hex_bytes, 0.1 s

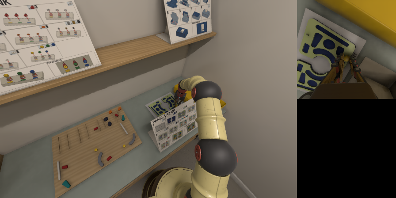R 282 860 629, 0 100 0, 89 0 -46, 18. Base. Camera 904, 0 77 64, 100 0 0

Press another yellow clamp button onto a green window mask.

7FD801817800800800EEC800800800
